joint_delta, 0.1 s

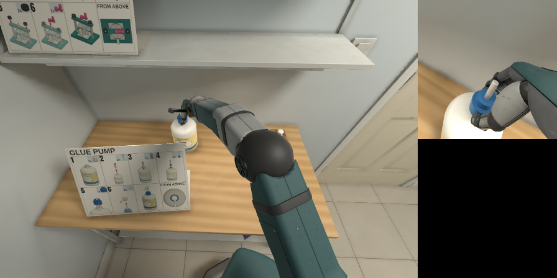R joints -58 49 69 16 30, 445 661 193, -14 34 -93, 83 56 8, 40, tips 14 18 124, 21 73 125, 3 73 124. Torso joints 581. Base. Head 34 50. Camera 4 216 779, 53 36 -77, 56 -83 0

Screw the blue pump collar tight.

R506475618312699485t502514498i499491498m501495500 B500500500 E499499
